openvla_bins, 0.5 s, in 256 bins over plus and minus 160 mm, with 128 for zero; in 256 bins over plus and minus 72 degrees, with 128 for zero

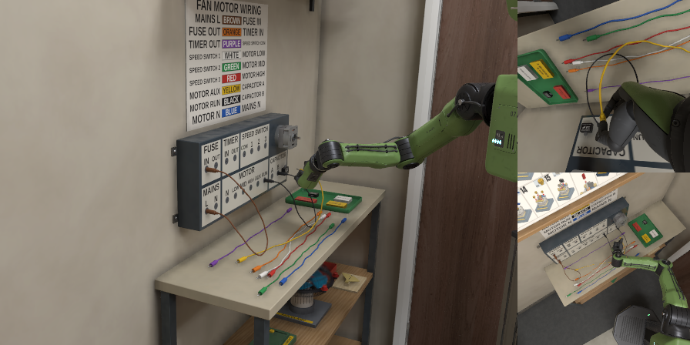R 149 -2 1823, -30 -25 92, -24 95 18, 1, tips 18 34 107, 19 55 109, 6 44 64, -10 42 57. Base. Camera 647, 2 -97 -25

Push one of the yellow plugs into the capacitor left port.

82 144 147 126 120 109 0 128 131 126 128 125 126 128 129 127 128 129 128 128 128 128
